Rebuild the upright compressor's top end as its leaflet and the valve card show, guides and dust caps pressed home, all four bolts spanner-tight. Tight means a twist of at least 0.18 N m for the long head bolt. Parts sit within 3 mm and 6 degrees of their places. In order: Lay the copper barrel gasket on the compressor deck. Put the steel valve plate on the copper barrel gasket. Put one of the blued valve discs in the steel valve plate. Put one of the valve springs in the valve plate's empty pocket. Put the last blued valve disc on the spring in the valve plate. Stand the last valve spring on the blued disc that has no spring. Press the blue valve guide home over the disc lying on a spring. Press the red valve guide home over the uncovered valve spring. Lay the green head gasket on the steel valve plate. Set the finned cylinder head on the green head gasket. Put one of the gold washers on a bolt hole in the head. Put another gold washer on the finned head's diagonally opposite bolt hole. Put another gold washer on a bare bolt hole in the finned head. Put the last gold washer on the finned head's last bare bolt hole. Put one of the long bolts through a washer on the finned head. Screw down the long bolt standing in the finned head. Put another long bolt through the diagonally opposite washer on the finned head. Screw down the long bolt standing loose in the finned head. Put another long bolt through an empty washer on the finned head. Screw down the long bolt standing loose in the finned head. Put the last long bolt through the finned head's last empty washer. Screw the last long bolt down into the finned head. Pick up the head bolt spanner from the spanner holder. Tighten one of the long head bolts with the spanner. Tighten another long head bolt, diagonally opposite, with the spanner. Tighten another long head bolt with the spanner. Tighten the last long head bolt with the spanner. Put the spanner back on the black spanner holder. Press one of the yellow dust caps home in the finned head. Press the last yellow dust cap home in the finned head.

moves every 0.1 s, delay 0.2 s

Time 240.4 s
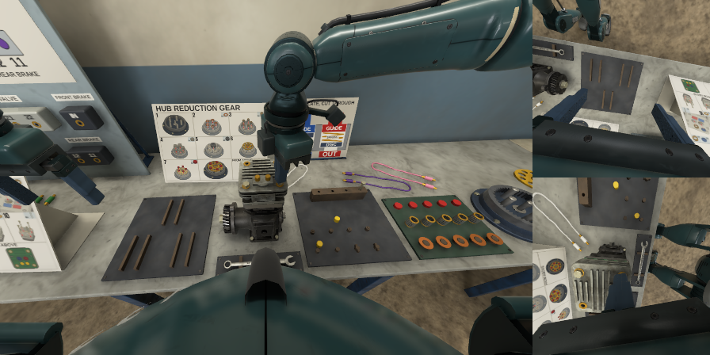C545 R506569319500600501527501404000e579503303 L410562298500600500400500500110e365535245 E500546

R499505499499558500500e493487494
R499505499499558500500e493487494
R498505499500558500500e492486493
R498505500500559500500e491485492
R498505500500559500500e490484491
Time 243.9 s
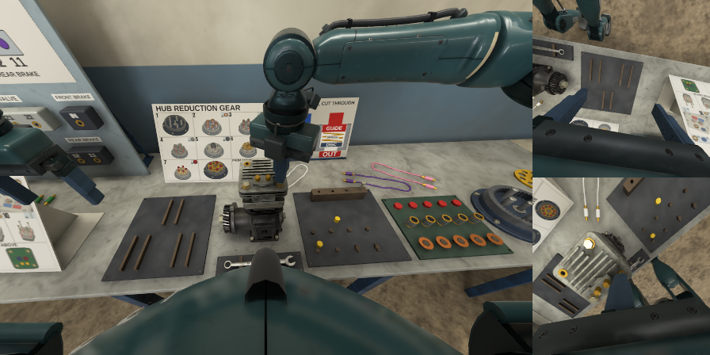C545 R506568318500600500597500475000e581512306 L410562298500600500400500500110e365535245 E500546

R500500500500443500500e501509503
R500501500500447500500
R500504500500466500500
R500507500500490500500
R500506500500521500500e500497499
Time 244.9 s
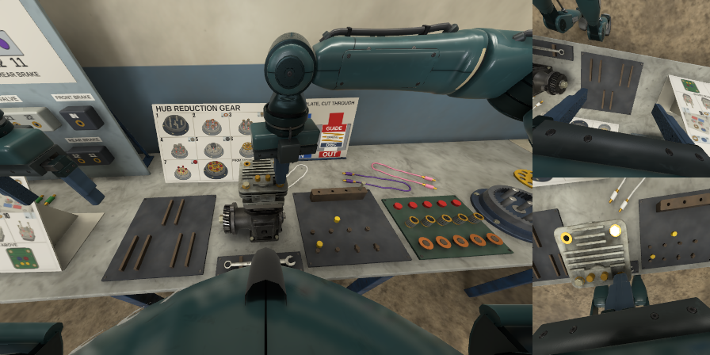C545 R506569318500600500600500496000e581513307 L410563298500600500400500500110e365535245 E500546

R500504500500559500500e498490497
R500504499500559500500e497490497
R499504499499559500500e497489496
R499504500499558500500e496488496
R499504500500559500500e496488496
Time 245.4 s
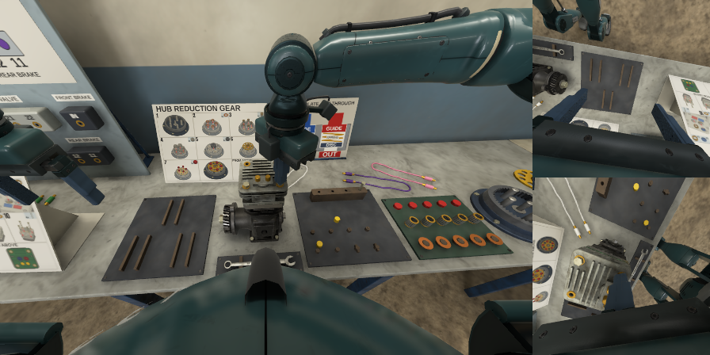C545 R506569318500600501546501411000e580507305 L410563298500600500400500500110e365535245 E500546

R499504500500559500500e496487495
R499504500500559500500e495487495
R499504500499559500500e495487495
R499504500500559500500e495487494
R499504500500558500500e494486493
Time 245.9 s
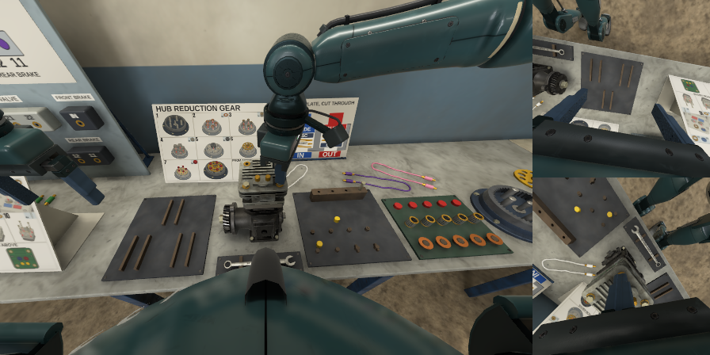C545 R506570318500600500446500416000e578500302 L410563299500600500400500500110e365535245 E500546

R499504500500558500500e493485493
R499504500500559500500e492485492
R499504501500559500500e491485492
R499504501500559500500e490484491
R500504501500559500500e489483490
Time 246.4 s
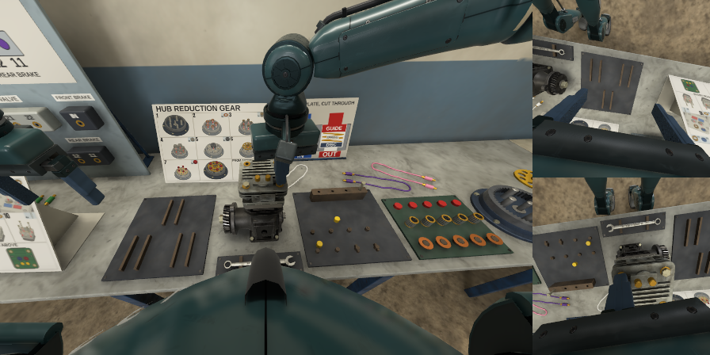C545 R506569318500600500400500494000e576494299 L410562298500600500400500500110e365535245 E500546

R500504501500559500500e488483489
R500504501500559500500e487484489
R500504501500555500500e486485489
R500504501500536500500
hold
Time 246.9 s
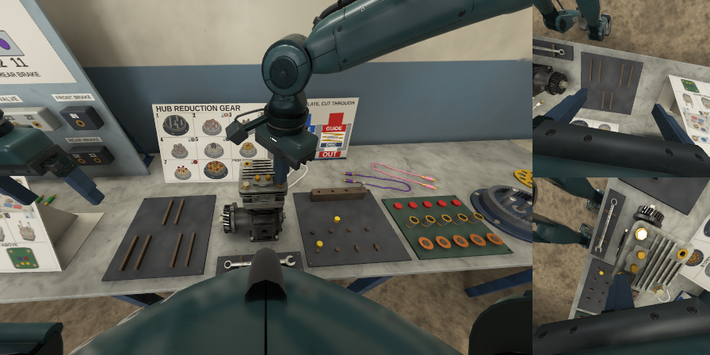C545 R506569318500600500452500588000e569483292 L410563299500600500400500500110e365535245 E500546

hold
hold
R500501501
R500497501500497500500
R500497501500478500500
R500498500500456500500e511512509
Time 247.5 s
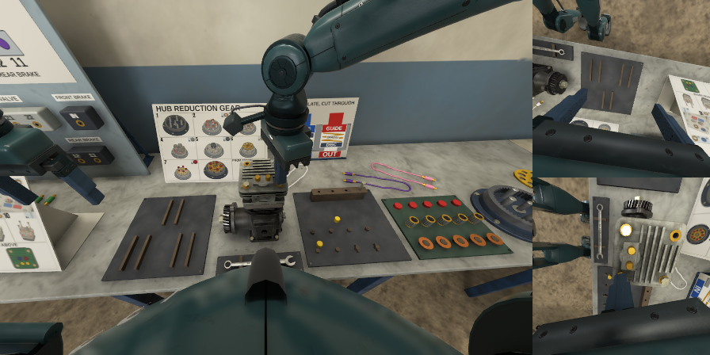C545 R506569318500600500463500593000e569482291 L410563298500600500400500500110e365535245 E500546

R500500500500445500500
R500500500500443500500
R500500500500443500500e510517511
R500500500500442500500
R500500500500442500500e508515509
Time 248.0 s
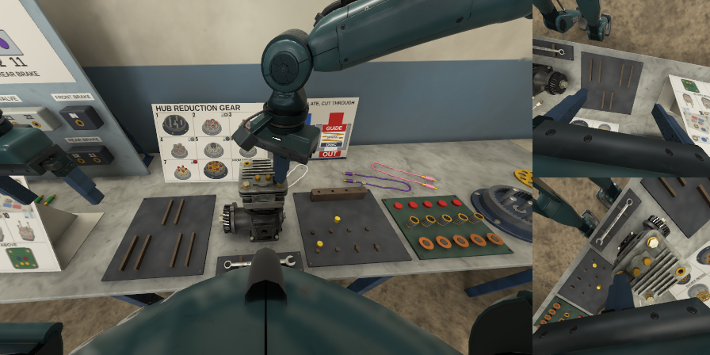C545 R506568318500600500410500544000e574489295 L410562298500600500400500500110e365535244 E500546

R500501500500443500500
R500501500500443500500e506515508
R500500500500443500500
R500500500500442500500e505514507
R500500500500442500500
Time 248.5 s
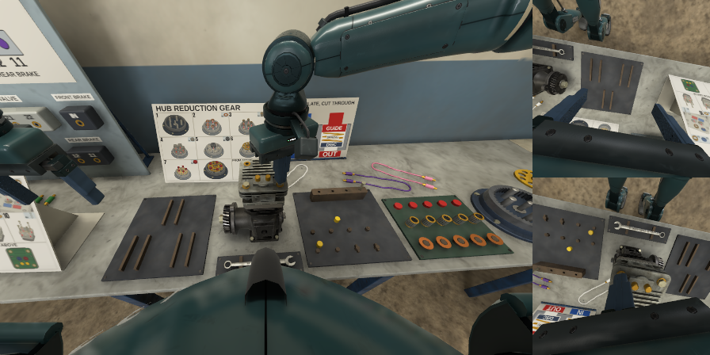C545 R506569318500600500423500436000e578499301 L410562298500600500400500500110e365535244 E500546

R500500500500443500500e503513506
R500500500500443500500
R500500500500442500500e502513505
R500501500500442500500
R500501500500443500500e500512505
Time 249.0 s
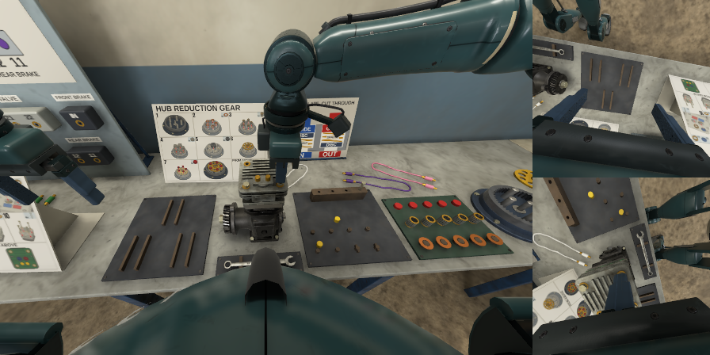C545 R506568318500600500517500401000e580507304 L410563298500600500400500500110e365535244 E500546

R500500500500443500500
R500500500500442500500e500510504
R500500500500442500500
R499500500500443500500
R500500500500443500500e500510503
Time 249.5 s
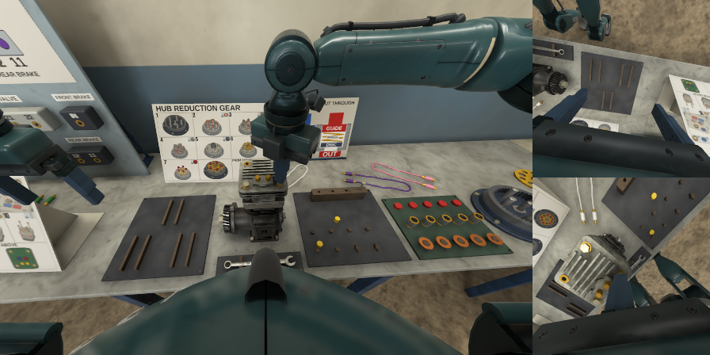C545 R506569318500600500594500465000e581513307 L410563298500600500400500500110e365535244 E500546

R500500500500442500500
R500501500500446500500e501507502
R500504500500466500500
R500507500500491500500
R500506500500521500500
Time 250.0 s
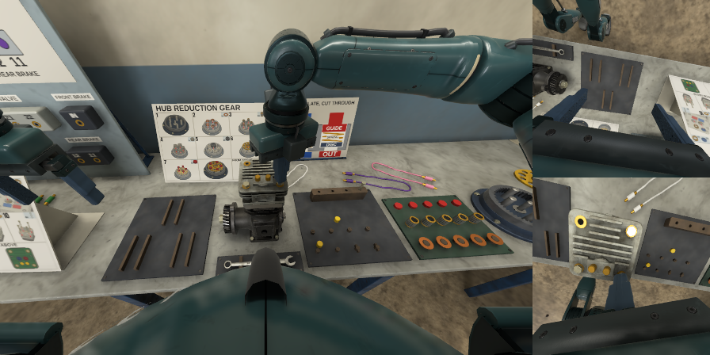C545 R506569318500600500580500559000e581517308 L410562298500600500400500500110e365535244 E500546

R500505500500544500500
R500505500500556500500e499493498
R500505500500559500500e500490497
R500505500500559500500e499490497
R500505500499559500500e499491497
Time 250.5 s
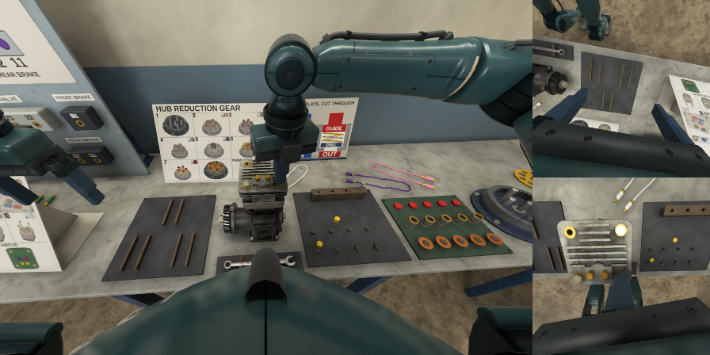C545 R506570318500600501600500506000e581515307 L410563299500600500400500500110e365535245 E500546

R500505499499559500500e498491497
R500505499500558500500e498490497
R499505499500558500500e497489497
R499505499499559500500e497488496
R499505500499559500500
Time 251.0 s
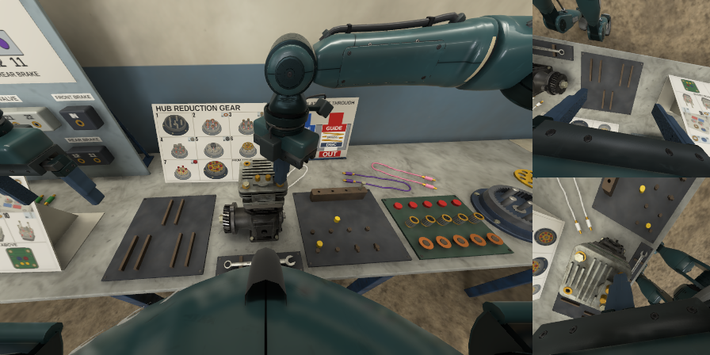C545 R506570318500600501555501417000e580509305 L410563299500600500400500500110e365535245 E500546

R499505500500559500500
R499505500500559500500e496489496
R499505500500558500500e495487495
R499505500499558500500e495487495
R499505500500559500500e495487494
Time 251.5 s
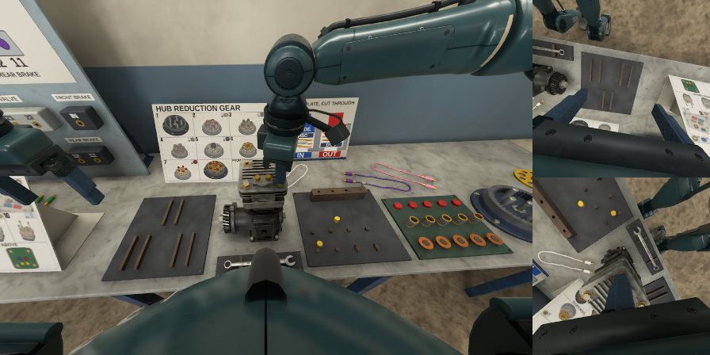C545 R506570318500600501465501406000e579504303 L410562299500600500400500500110e365535245 E500546

R499505500500559500500e494486494
R499505500500559500500e493486493
R499505501500559500500e492485493
R499505501500559500500e491485492
R499505501500559500500e491484491
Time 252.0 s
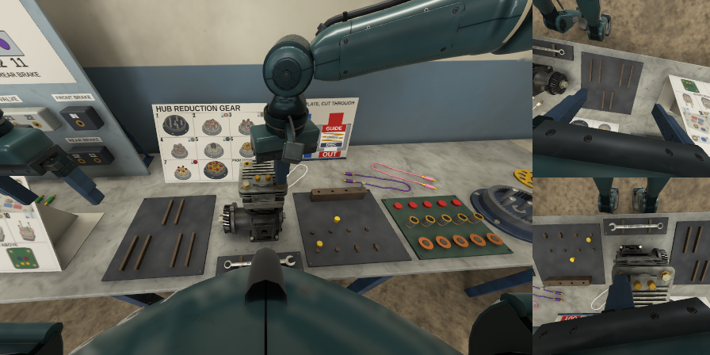C545 R506570318500600500401500484000e577496300 L410562299500600500400500500110e365535245 E500546

R500505501500558500500e490484491
R500505501500558500500e488484490
R500505501500555500500e488485490
R500505501500536500500
R500505501500515500500
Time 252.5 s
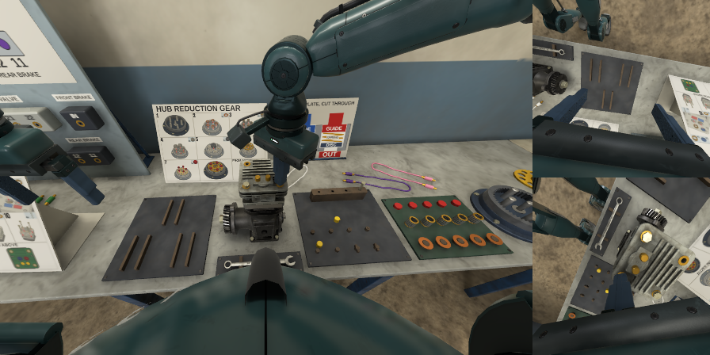C545 R506570318500600500444500583000e571486293 L410563299500600500400500500110e365535245 E500546

hold
hold
R500501501
R500497501500497500500
R500497501500478500500
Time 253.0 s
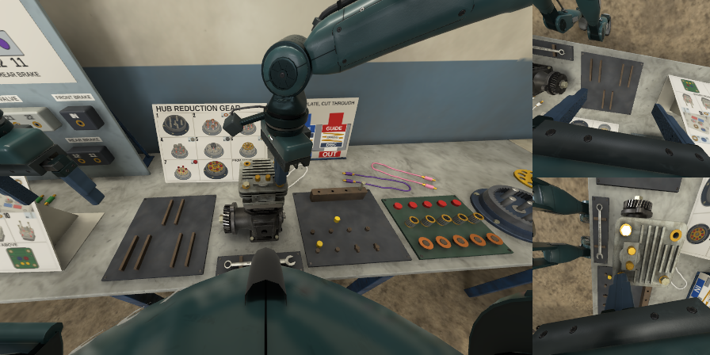C545 R506570318500600500463500593000e570485293 L410562299500600500400500500110e365535245 E500546

R500498500500458500500e509512508
R500500500500448500500
R500500500500446500500e510515510
R500500500500445500500
R500500500500445500500e508515509
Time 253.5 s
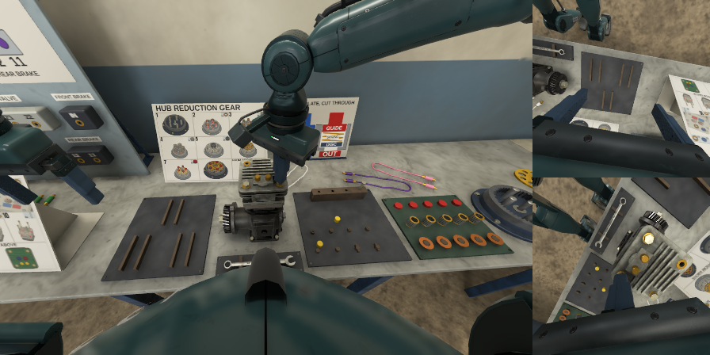C545 R506569318500600500412500548000e574491296 L410562298500600500400500500110e365535245 E500546

R500501500500445500500
R500500500500445500500e506514508
R500500500500445500500
R500500500500446500500e504514507
R500501500500446500500
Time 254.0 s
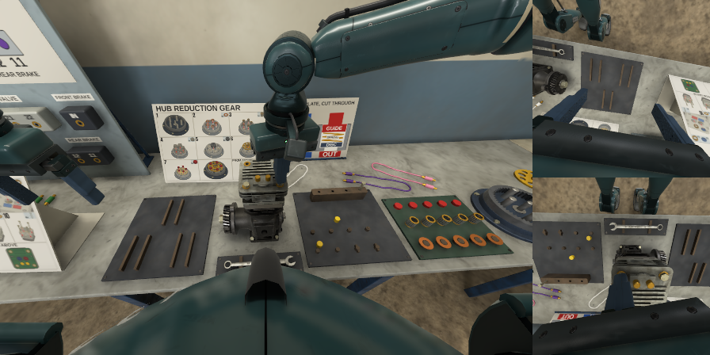C545 R506569318500600501413500451000e578499301 L410563298500600500400500500110e365535244 E500546

R500500500500445500500e503514506
R500500500500445500500
R500500500500445500500e501511505
R500501500500445500500
R500500500500445500500
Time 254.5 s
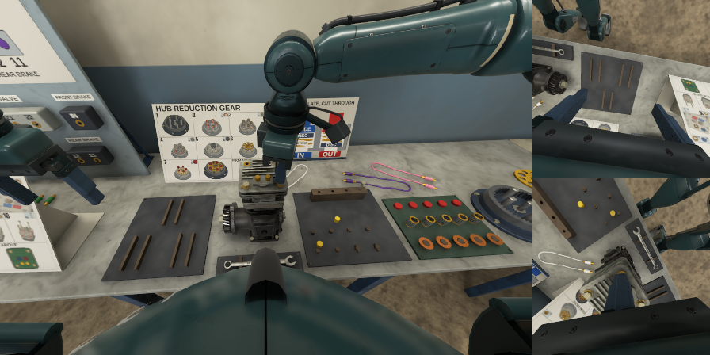C545 R506569318500600500493500400000e580506304 L410563298500600500400500500110e365535244 E500546

R500500500500445500500e500511504
R500500500500445500500
R500500500500445500500e500509503
R500501500500446500500
R500500500500446500500
